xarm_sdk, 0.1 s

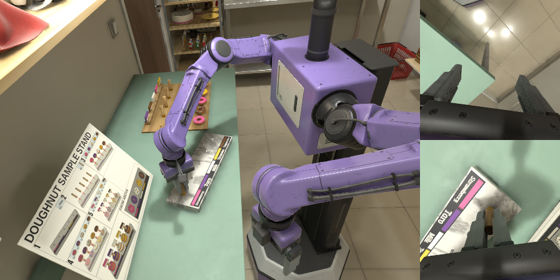R 524 112 62, 0 0 -100, 94 34 0, 15. L 334 440 171, 0 0 -100, -34 94 0, 94. Base. Camera 472 741 780, -7 -76 -65, -98 18 -10
right.set_servo_cartesian([524.1, 111.7, 62.0, 179.9, 0.0, 109.7])
right.set_gripper_position(135)
left.set_servo_cartesian([333.8, 440.0, 171.0, 179.9, 0.0, -159.9])
left.set_gripper_position(850)
base.move(0.0, 0.0, 0.0)

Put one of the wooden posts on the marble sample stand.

right.set_servo_cartesian([523.2, 112.3, 59.8, 179.9, 0.0, 109.7])
right.set_gripper_position(225)
left.set_servo_cartesian([334.2, 440.1, 170.8, 179.8, 0.0, -159.9])
